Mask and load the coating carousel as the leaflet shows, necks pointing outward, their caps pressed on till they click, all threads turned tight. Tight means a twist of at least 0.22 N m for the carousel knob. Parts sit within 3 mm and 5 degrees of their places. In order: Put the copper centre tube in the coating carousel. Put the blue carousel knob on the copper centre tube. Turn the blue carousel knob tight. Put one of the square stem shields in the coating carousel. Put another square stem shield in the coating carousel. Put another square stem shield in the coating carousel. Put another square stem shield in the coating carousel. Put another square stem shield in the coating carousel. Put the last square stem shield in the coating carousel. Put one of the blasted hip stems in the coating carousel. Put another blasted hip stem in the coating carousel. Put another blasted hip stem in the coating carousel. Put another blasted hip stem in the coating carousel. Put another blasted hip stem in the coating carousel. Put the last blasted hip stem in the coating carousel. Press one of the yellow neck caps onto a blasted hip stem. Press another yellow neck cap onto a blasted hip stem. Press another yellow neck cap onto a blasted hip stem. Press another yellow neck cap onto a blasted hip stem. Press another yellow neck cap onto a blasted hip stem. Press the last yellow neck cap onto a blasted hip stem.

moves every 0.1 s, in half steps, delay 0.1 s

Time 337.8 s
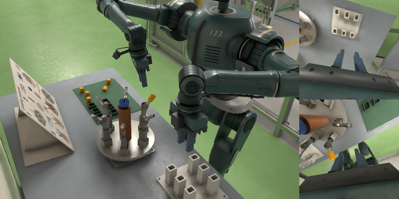C535 R497669517516599503478500598034e458607580 L530656410500600500551500414030e604603413

R445540569502532484500
R441540567502534484500
R441540563500534484500
R439540561500532486500
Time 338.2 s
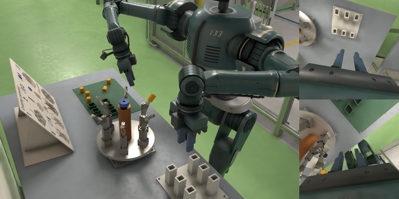C535 R485678532528596499503500600034e461615604 L530656410500600500551500414030e604603413

R437538559500532486500
R435538557498532484500
R433540557496532486500
R433540553494532486500
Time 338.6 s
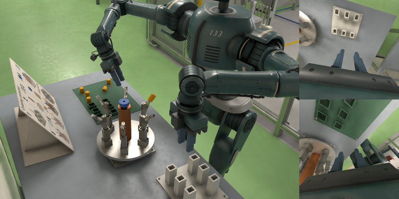C535 R471686545539592490528499596034e468622620 L530656410500600500551500414030e604603413

R431538553494534486500
R430538551494534486500
R428538551492532488500
R428538549490532488500
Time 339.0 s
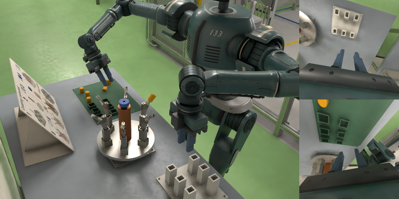C535 R456695556544586475551499586034e473624628 L530656410500600500551500414030e604603413

R428538549490534488500e496504498
R428538547490532488500
R426536545490532490500
R426540547490532490500
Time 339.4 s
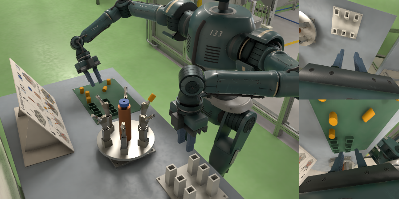C535 R440703567544579457571499571034e473626627 L530656410500600500551500414030e604603413

R428540543488532492500
R444542531490526494500
R464540516494520496500
R484528504
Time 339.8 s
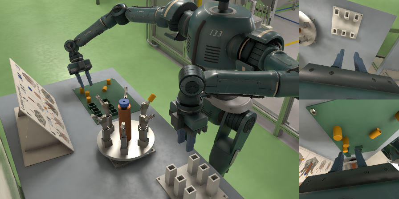C535 R426712575538572442584499554034e469633620 L530656410500600500551500414030e604603413

R496512500
R500504498
hold
R500502500498500500500
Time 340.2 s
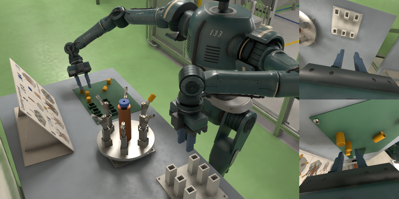C535 R425715575537572441586499552034e468635617 L530656410500600500551500414030e604603413

R500500500
hold
hold
hold
R506516494
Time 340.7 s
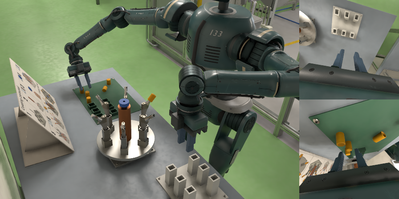C535 R425715575537571440586499552034e468636617 L530656410500600500551500414030e604603413

R510532488
R512536484
R508532484500502500500
R504520490
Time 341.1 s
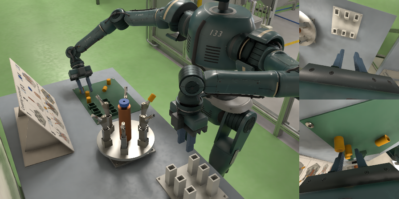C535 R427720573537571441585499552034e467638616 L530656410500600500551500414030e604603413

hold
hold
R500500500500500500466
hold
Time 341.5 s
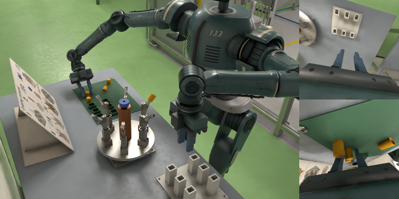C535 R427723572536571440586499551034e467639615 L530656410500600500551500414030e604603413

hold
hold
hold
hold
R500478500502500500500
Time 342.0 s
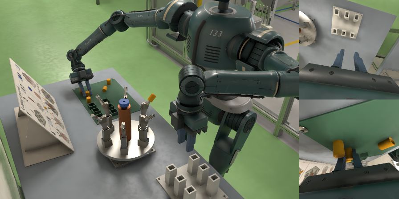C535 R427723572536571440586499551020e467639615 L530656410500600500551500414030e604603413

R500454494504502502500
R504436474508506504500e514448538
R508428450510508506500e514450536
R513434430512510506500e512460526
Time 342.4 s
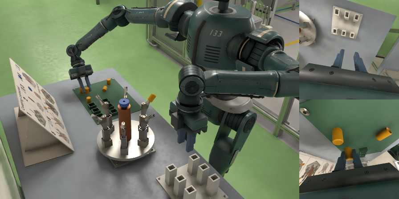C535 R428715569534574442587499549020e469633620 L530656410500600500551500414030e604603413

R515444416512510506500
R515452406512510506500
R517456404512510506500
R517458404514510504500
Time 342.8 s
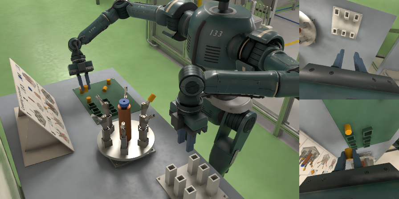C535 R430702552525581447590500543020e470626623 L530656410500600500551500414030e604603413

R517458406514510504500
R517456404514510506500
R519456404512512506500e473468444
R523458406512512504500e473460434
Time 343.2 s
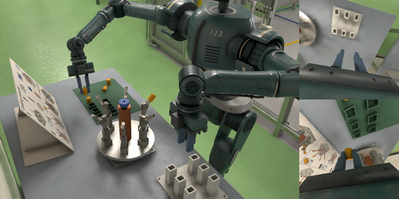C535 R434692531518587455593500536020e465622614 L530656410500600500551499414030e604603413

R525458408514510504500e475460426
R527456408514510504500
R529456408514510504500
R531458410514510504500
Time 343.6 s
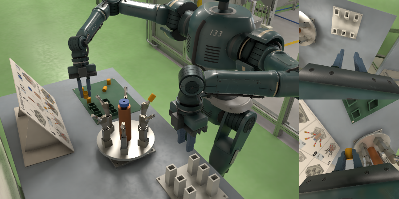C535 R439683510511592463596500529020e459613598 L530656410500600500551500414030e604602413

R535456410514510504500
R539454412514510504500
R543454412514510502500
R547456414514510502500e521462396
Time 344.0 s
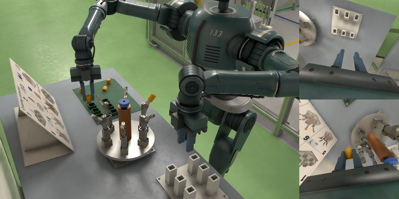C535 R447673490506596473598500521020e458605578 L530656410500600500551499414030e604602413

R551458418514510502500e529464398
R555456421514510504500e537468400
R559456423514510502500e545472400
R565458429514510502500e551478406
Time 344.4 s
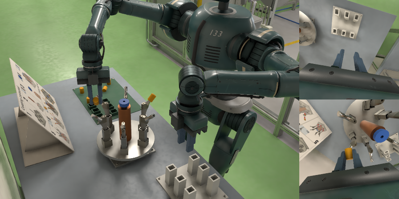C535 R458664472502599483599500513020e464597555 L530656410500600500551499414030e604603413

R571460433514510502500
R575466437514510500500
R573478445514510500500
R554510461512506500500
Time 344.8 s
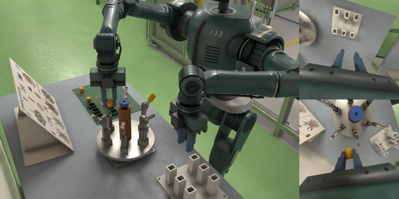C535 R473655457500600494600500505020e477594535 L530656410500600500551500414030e604603413

R530536478508504500500
R510532492
R500514500
R500504502
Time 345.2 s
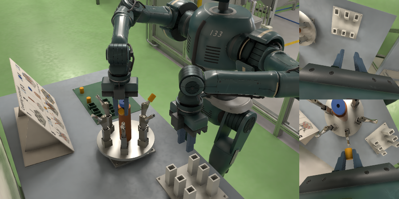C535 R481659451500600501600500501020e484598525 L530656410500600500551500414030e604603413

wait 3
R500500500
hold
hold
R500514490
